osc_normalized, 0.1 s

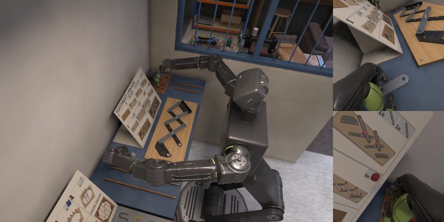R 601 -447 890, 0 0 -100, 99 -17 0, 9, tips 17 30 106, 18 64 108, 7 43 74, -10 40 66, -21 39 60. L 576 120 797, -17 -4 -98, -25 97 0, 19, tips 17 -23 107, 17 -71 108, 6 -44 74, -10 -40 66, -22 -39 59. Base. Camera 221 784 1950, 15 -68 -71, -97 -25 4

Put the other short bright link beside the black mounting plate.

[0.000, 0.000, 0.000, 0.000, 0.000, 0.000, 0.82, 0.000, 0.000, 0.000, 0.000, 0.000, 0.000, 0.000, 0.000, 0.000, 0.000, 0.000, 0.000, 0.000, 0.000, 0.000, -0.001, -0.001, -0.007, 0.000, 0.000, 0.000, 0.60, 0.000, 0.000, 0.000, 0.000, 0.000, 0.000, 0.000, 0.000, 0.000, 0.000, 0.000, 0.000, 0.000, 0.000, 0.000, 0.000, 0.000, 0.000]
